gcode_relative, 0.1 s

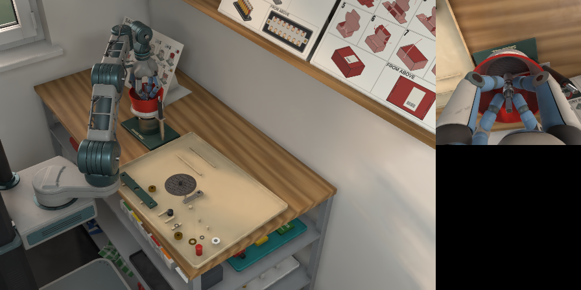R 542 213 197, 0 1 -100, 82 57 1, 28, tips 0 -24 158, 24 0 157, 0 24 157, -24 0 158. Base. Camera -220 -1282 1263, 47 62 -63, 80 -60 1

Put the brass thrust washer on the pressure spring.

G91 G1 X-0.3 Y-0.4 Z3.9 A0.0 B0.0 C0.0 S28.0
